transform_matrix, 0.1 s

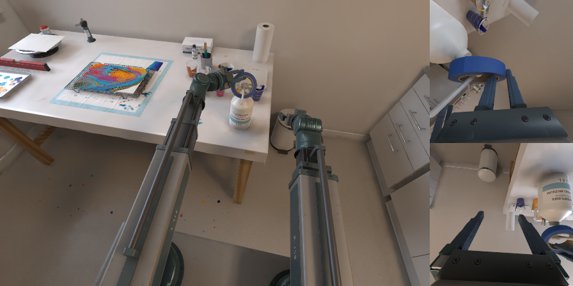R 684 -174 207, 81 -1 -59, 0 100 -1, 80. L 812 59 287, 78 -58 -25, 54 42 73, 21. Camera 35 15 802, 60 13 -79, 21 -98 0
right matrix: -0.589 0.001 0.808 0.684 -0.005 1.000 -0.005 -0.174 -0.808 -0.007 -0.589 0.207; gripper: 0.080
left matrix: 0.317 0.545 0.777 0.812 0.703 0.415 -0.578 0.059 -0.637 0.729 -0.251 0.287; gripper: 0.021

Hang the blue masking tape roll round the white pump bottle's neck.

right matrix: -0.590 0.001 0.807 0.684 -0.006 1.000 -0.006 -0.174 -0.807 -0.008 -0.590 0.207
left matrix: 0.196 0.584 0.788 0.819 0.657 0.518 -0.548 0.066 -0.728 0.625 -0.282 0.280; gripper: 0.015
